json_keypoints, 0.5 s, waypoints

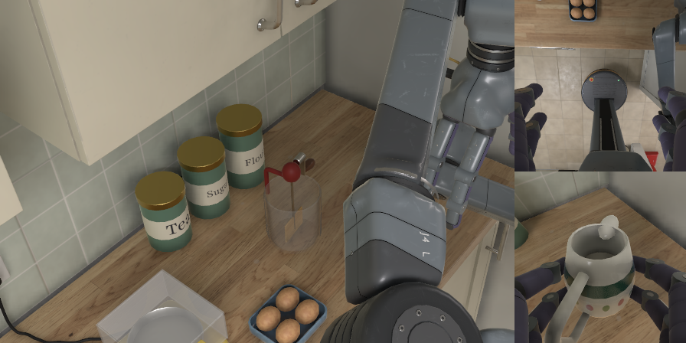R 747 -274 111, 65 -34 -68, -51 -86 -6, 73, tips 22 -47 175, 22 46 175, -22 46 176, -22 -47 175. L 432 63 472, 0 0 -100, 0 -100 0, 151, tips 22 88 176, 22 -88 176, -22 -88 176, -22 88 176. Camera 169 735 1093, 53 -53 -66, -75 -66 -7
{"right": {"points": [669.1, -233.2, 192.7, 770.6, -234.3, 113.6, 723.0, -314.1, 108.3], "thumb": [22.3, -46.7, 175.4], "index": [22.1, 45.6, 175.3], "middle": [-22.1, 45.8, 175.5], "ring": [-22.1, -46.8, 175.5]}, "left": {"points": [431.8, 63.1, 592.0, 431.6, -22.5, 472.0, 431.5, 148.8, 472.1], "thumb": [22.1, 87.6, 175.9], "index": [22.1, -87.6, 175.9], "middle": [-22.1, -87.6, 175.9], "ring": [-22.1, 87.7, 175.9]}}

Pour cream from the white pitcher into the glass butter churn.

{"right": {"points": [605.0, -151.5, 221.2, 695.2, -141.9, 133.4, 660.8, -212.0, 125.4], "thumb": [22.2, -22.8, 170.5], "index": [22.1, 11.6, 167.3], "middle": [-22.1, 11.9, 167.5], "ring": [-22.1, -13.0, 167.5]}, "left": {"points": [431.3, 63.0, 592.6, 431.3, -22.7, 472.6, 431.2, 148.6, 472.6]}}
